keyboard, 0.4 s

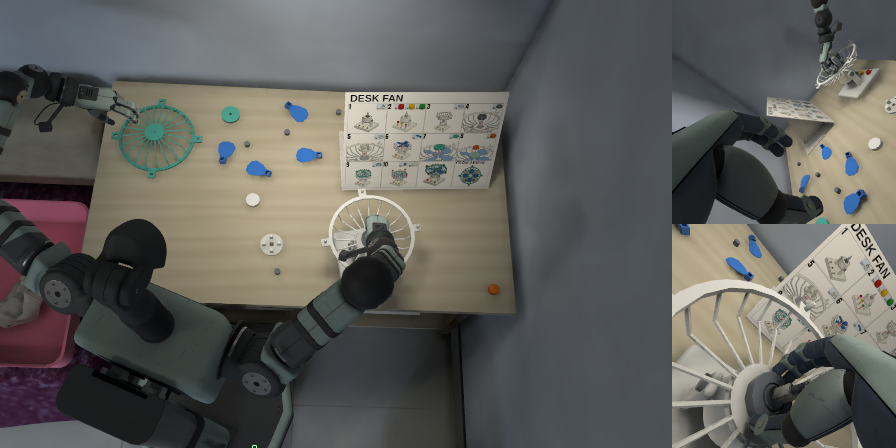R 161 1442 533, -2 100 2, 7 -2 100, 40, tips 12 12 104, 20 65 105, 5 65 105, -9 34 54. L -430 1267 748, 39 92 0, -92 39 2, 52, tips 12 -7 104, 20 -72 105, 5 -72 105, -8 -34 55. Base. Camera 1580, 5 93 37, 100 -5 0

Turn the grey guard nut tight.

R> f1 s1 e41 l1 x15 thumb 0 1 0 index 0 -3 0 middle 1 -3 -1 ring 0 0 -3 L> w1
